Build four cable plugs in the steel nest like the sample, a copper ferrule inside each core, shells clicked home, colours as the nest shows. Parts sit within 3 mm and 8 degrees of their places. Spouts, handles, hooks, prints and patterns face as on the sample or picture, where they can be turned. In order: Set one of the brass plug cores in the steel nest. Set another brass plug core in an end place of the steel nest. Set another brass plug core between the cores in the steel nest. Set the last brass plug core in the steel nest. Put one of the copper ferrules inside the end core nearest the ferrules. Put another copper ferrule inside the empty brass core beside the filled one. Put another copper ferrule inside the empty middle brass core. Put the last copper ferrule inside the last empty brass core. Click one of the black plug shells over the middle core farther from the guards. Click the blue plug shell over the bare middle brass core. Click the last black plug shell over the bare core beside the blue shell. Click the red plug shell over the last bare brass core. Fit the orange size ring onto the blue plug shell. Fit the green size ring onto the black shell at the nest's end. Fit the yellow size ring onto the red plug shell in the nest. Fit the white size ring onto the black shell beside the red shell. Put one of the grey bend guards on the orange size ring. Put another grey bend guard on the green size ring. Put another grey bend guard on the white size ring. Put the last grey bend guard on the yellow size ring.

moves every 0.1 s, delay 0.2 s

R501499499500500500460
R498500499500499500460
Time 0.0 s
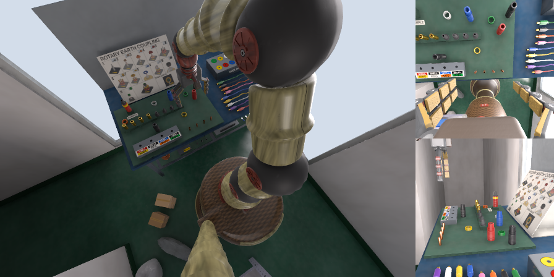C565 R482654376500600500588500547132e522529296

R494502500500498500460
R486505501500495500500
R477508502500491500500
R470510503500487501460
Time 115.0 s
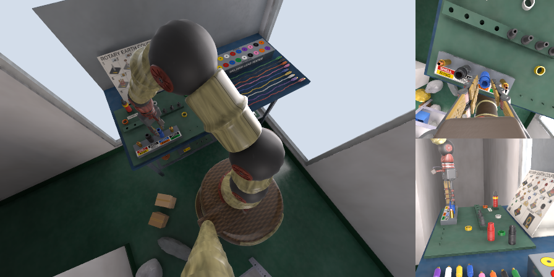C565 R433690352499600500562501578034e491545307

R506482510500501500500
R512484521500503500500
R518487534500506500500
R521490543500507500500
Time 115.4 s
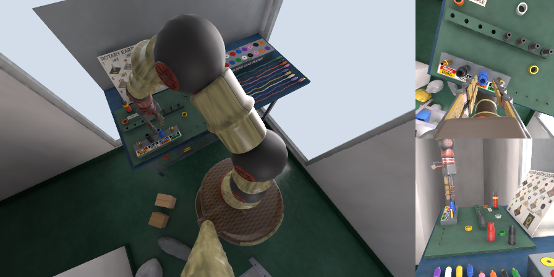C565 R435683357498600500564501577040e495542306

R524493547500509499500
R524495548500510499500
R524496547501511499500
R524496547501512500500
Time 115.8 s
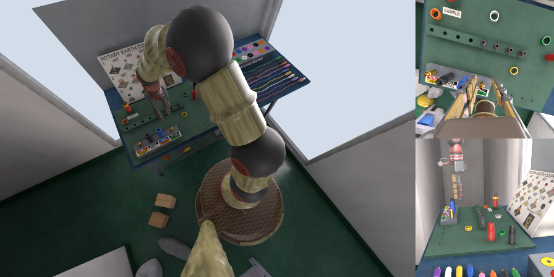C565 R443680373499600499572501570040e498543312

R524496547501512500500
R524497548501512499500
R524497548501512499500
R524498548501512500500
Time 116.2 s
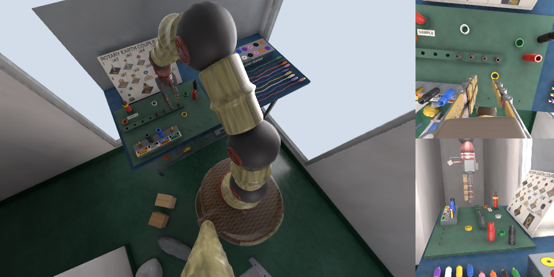C565 R453679393499600499582501557040e500546321

R524498548501512500500
R524499547501511499500
R524499547501510499500
R524500547501508500500
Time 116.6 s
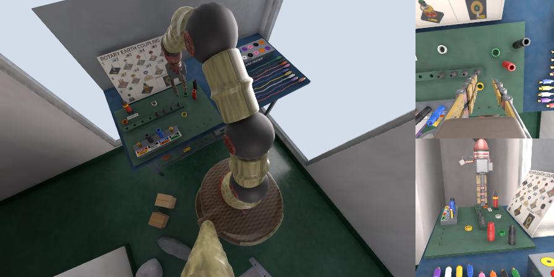C565 R462679413499600500591501542040e503552332

R524500547501506500500
R523501546501505500500
R521503541
R517505535
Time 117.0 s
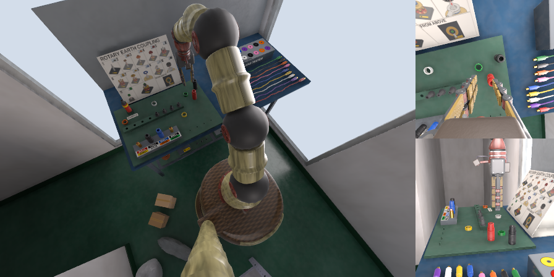C565 R472680433500600499595500531040e505559344

R513507525
R509508516
R505509507
R501508502
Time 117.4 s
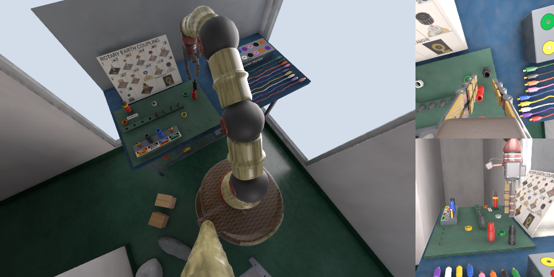C565 R479683446500600500595501530040e508568353

R500506499
R499503498
R500501498
hold
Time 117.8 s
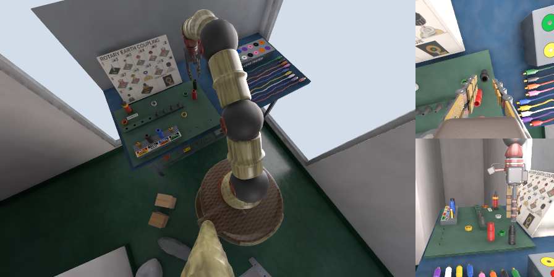C565 R480687448500600500595500530040e508571356

hold
R500498499
hold
hold
R500498498
R499498498
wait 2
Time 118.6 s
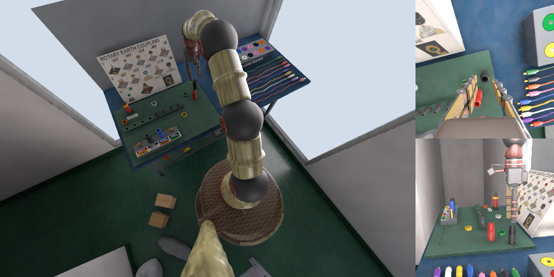C565 R479687448500600500595500530040e508572356

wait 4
R501500499
R501504499
R501509499
R501513500
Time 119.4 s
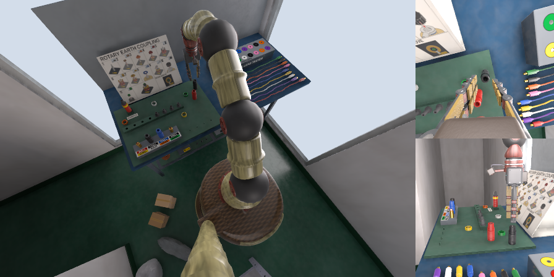C565 R479687448500600500595500530040e508572356

R501516500
R501517499
R501512499500500500500
R500506499
